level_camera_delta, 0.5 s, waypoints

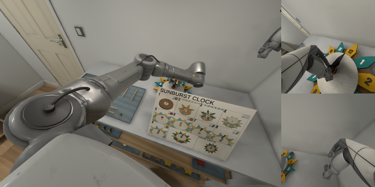R 511 221 421, -11 99 9, 66 0 75, 17, tips 16 28 122, 18 74 124, 7 47 80, -11 44 72. L 262 562 592, 0 100 1, 74 1 -67, 0, tips 18 -39 121, 19 -61 122, 7 -48 80, -11 -44 71. Base. Head 35 48. Camera 1486, 0 75 67, 100 0 0

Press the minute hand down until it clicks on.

R501501502500500500501t500501500i500499500m500501500r500500500 L499511500499500500500t501482493i503516492m500500497r500500497 B500500500 E500500
